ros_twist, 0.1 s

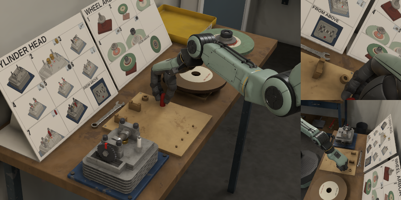R 771 -105 36, 0 0 -100, 100 -3 0, 10, tips 19 39 149, 31 68 150, 8 69 150, -13 48 78. Camera -163 904 918, 59 -60 -55, -69 -72 5

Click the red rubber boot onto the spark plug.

twist: {linear: {x: 0.000, y: 0.000, z: 0.000}, angular: {x: 0.00, y: 0.00, z: 0.00}}
gripper: {position: 0.000}
thumb: {thumb_x: 0.000, thumb_y: 0.000, thumb_z: 0.000}
index: {index_x: 0.000, index_y: 0.000, index_z: 0.000}
middle: {middle_x: 0.000, middle_y: 0.000, middle_z: 0.000}
ring: {ring_x: 0.000, ring_y: 0.000, ring_z: -0.013}
